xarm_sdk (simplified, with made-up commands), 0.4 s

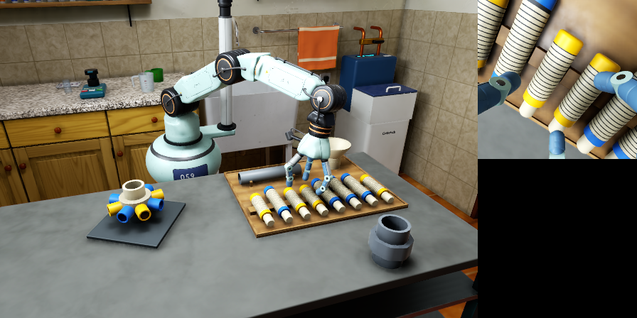R 596 245 85, -1 -20 -98, 4 98 -20, 80, tips 0 -48 147, 41 24 147, -42 24 147. Base. Camera 1366 -207 594, -85 28 -44, 32 95 -2
arm.set_servo_cartesian([595.9, 244.6, 84.8, -168.3, 0.0, 177.7])
arm.set_gripper_position(479)
arm.move_thumb(0.0, -48.0, 146.6)
arm.move_index(41.4, 24.1, 146.8)
arm.move_middle(-41.8, 23.9, 146.5)
base.move(0.0, 0.0, 0.0)

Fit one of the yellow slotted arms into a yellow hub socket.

arm.set_servo_cartesian([595.9, 245.2, 84.9, -168.2, 0.0, 177.7])
arm.set_gripper_position(477)
arm.move_thumb(0.0, -48.6, 146.8)
arm.move_index(41.6, 24.5, 146.8)
arm.move_middle(-41.5, 23.6, 146.5)
base.move(1.7, 70.0, 0.2)
